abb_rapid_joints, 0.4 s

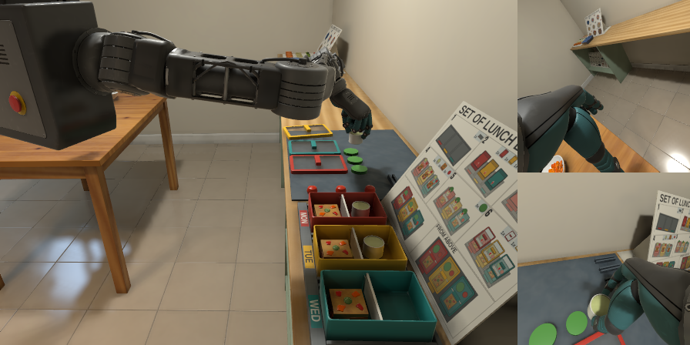R joints 64 71 -68 91 48 -95 130, 547 -565 116, 29 1 -96, -28 -95 -10, 21, tips 15 22 124, 15 72 125, 7 43 64, -10 43 56. L joints 63 112 -55 141 82 -58 39, 380 382 237, 0 0 -100, -100 0 0, 96, tips 15 12 123, 21 -106 124, 4 -106 125, -13 -107 122. Torso joints 320. Base. Camera -469 -824 495, 77 45 -44, 49 -87 -3
T_ROB_R: MoveAbsJ [64.3,70.9,-67.8,90.9,48.0,-95.4,130.0], vmax, fine, tool0;
T_ROB_R: g_MoveTo 20.9;
T_ROB_R: Set_thumb [15.0,21.8,124.0];
T_ROB_R: Set_index [15.3,72.0,125.1];
T_ROB_R: Set_middle [6.5,43.4,63.8];
T_ROB_R: Set_ring [-10.3,42.7,56.5];
T_ROB_L: MoveAbsJ [62.9,111.6,-54.6,140.9,81.7,-58.1,38.8], vmax, fine, tool0;
T_ROB_L: g_MoveTo 96.0;
T_ROB_L: Set_thumb [15.0,12.0,123.1];
T_ROB_L: Set_index [21.1,-105.7,124.2];
T_ROB_L: Set_middle [4.0,-106.2,125.3];
T_ROB_L: Set_ring [-12.5,-106.9,121.5];
Set_torso [319.9];
Set_base [0.0,0.0,0.0];

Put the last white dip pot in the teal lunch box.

T_ROB_R: MoveAbsJ [57.7,89.4,-67.2,105.5,53.5,-89.0,132.1], vmax, fine, tool0;
T_ROB_R: g_MoveTo 5.9;
T_ROB_R: Set_thumb [15.6,29.4,122.9];
T_ROB_R: Set_index [15.9,64.9,123.6];
T_ROB_R: Set_middle [6.5,44.4,63.1];
T_ROB_R: Set_ring [-10.3,43.5,55.6];
T_ROB_L: MoveAbsJ [62.9,111.6,-54.6,141.0,81.6,-58.2,38.9], vmax, fine, tool0;
Set_base [0.1,0.0,0.0];
